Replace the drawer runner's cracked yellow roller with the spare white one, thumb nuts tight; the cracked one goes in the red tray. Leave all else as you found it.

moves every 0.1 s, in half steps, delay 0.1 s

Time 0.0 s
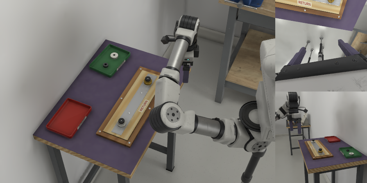C549 R534825564501600500506500600110e511791480

hold
B503497500
B511489500
B521479500
B529472500
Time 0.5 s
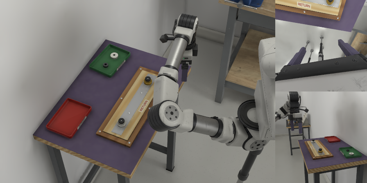C549 R531825568500600500506500600110e507791484

B532469501
B529472501
B521480500
B510490500
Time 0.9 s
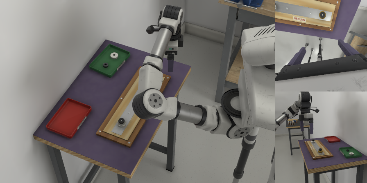C549 R519826581501600499506501600110e496791496

hold
hold
hold
hold
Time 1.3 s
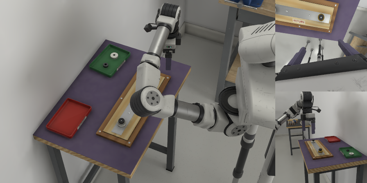C549 R519825581501600500506500600110e496791497

hold
hold
R490508504500510500460
R475520508501522501460
R454538514501540501460
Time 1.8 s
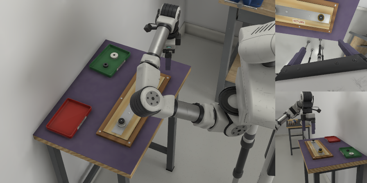C549 R517827582501600500511500599110e494793497

R439554519500558500500
R434572522499572501460e480548507
R436580522500578503466e486540502
R450578515501580501500e487540498
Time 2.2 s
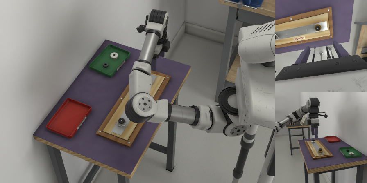C549 R505840586500600499553500585070e490804499

R464572511500578500500e492528497
R478558506500564503500e495520494
R490542504501546501500e495522497
R496528501500526500500e494522500
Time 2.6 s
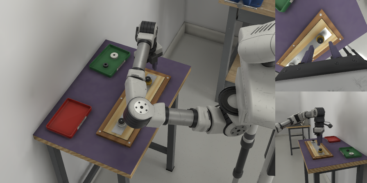C549 R499854588500600500588500548051e488810499

R497516500500510500500e497512500
R500508500
hold
hold
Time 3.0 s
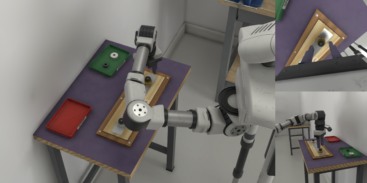C549 R498857588500600500591500541051e487812498

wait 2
R500510497500500500488
R499520496
R500528497
R500530500
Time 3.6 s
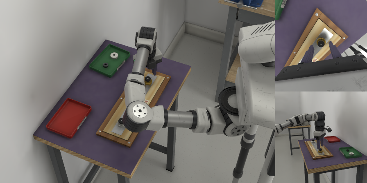C549 R498860587500600500591500541039e487814498

R500524500
R500516500
hold
hold
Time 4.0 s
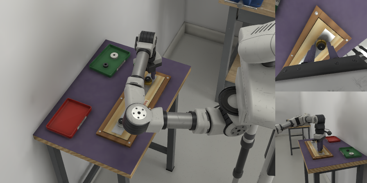C549 R498864587500600500591500541039e487816497

R500500500500500500474
hold
hold
hold
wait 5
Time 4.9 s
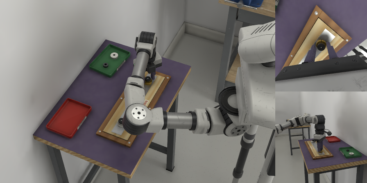C549 R498864587500600500591500541024e487816497

hold
hold
hold
R500500500500454500500
R500500500500406500500
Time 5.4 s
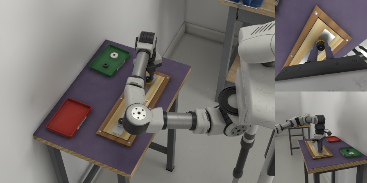C549 R498864587500600500586500551024e487815497

R500500500500384500500
R500500500500382500500
R500500500501382499500
R500500500501384499500
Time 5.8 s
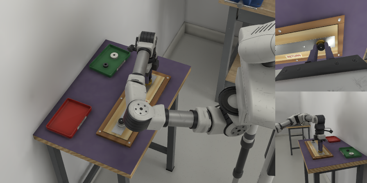C549 R498864587500600500518500598024e489808497

R500500500501384499500
R500500500501384499500
R500500500501384501500e503492497
R500500500501384501500
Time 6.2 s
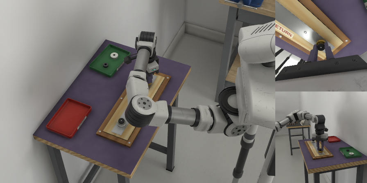C549 R498864587500600500438500578024e490803497

R500500500501384499500e500500497
R500500500503382500500e497508497
R500500500503382500500
R500500500501384499500e499506501
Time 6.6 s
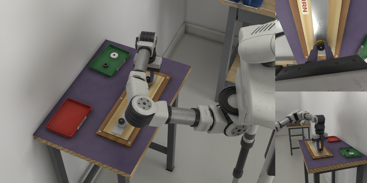C549 R498864587500600500400500504024e490803496

R500500500500384500500e499504501
R500500500500384500500e497508503
R500500500501384499500e500502500
R501500501501384499500e504490499
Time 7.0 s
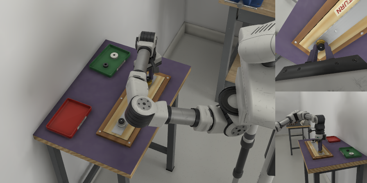C549 R498864587500600500431500427024e490804497

R500500500501382499500e499504499
R500500500503382500500e499504499
R500500500503384500500e501498499
R501498501503384500500e500502500
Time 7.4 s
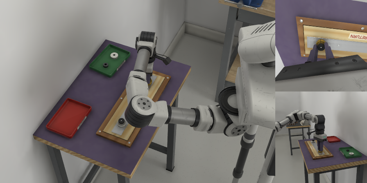C549 R498864587500600500510500401024e490803497

R501500501501384499500
R500500500501392499510
R500500500501430501500
hold
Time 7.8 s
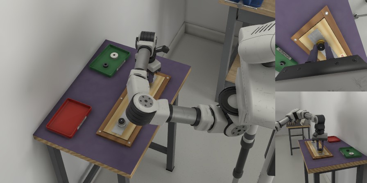C549 R498864587500600500573500432033e492799497

R500500500501496499500
hold
R500498500500500500500
hold
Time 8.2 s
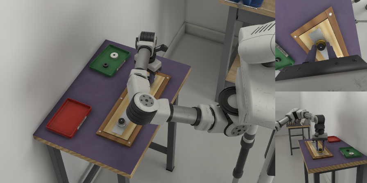C549 R498864587500600500574500433034e492799496

hold
hold
R500502500500548500500e492522500
R500502500500596500500
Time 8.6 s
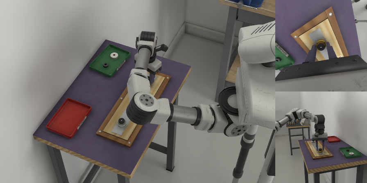C549 R498864587500600500565500424034e491801496

R499500501499614501500
R499500501499616501500
R500500500499616501500
R499500499500616500500e490536501
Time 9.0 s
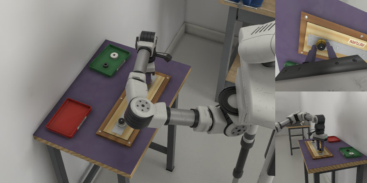C549 R498864587500600500486500401034e489808497

R500500500500616500500
R500502500499616501500
R500500500499616501500
R500500500500616500500
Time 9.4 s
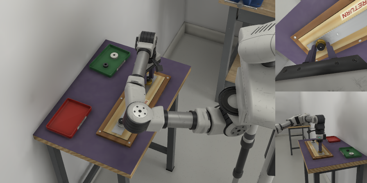C549 R498864587500600500416500445034e487814497

R500500500500616500500
R500500500499618501500e494530505
R500500500499618501500e499506501
R500502500500616500500e503488500
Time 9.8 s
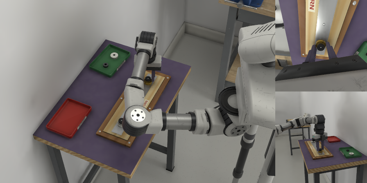C549 R498864588500600500404500528034e486819498

R500500500500616500500
R500500500499616501500
R500500500499616501500e500498500
R500500500499616501500e501490499
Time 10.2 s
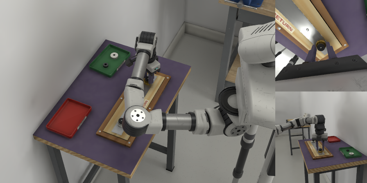C549 R498864588500600500458500591034e486819498

R499500499499616501500
R500502500500616500500
R500500500500616500500e501494499
R500500500499616501500e503482497
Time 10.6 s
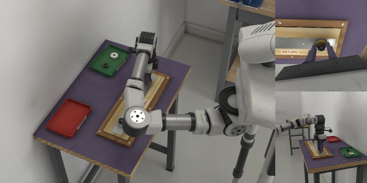C549 R498864587500600500540500591034e486819498

R500500500499616501500
R500502500499610501479
R500500500500570500500
R500498500500526500500
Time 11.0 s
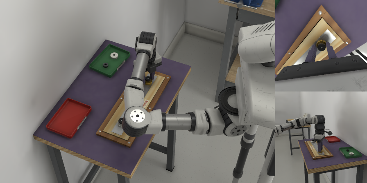C549 R498864587500600500591500542030e486820498

hold
hold
R500500500
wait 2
R500500500500452500500
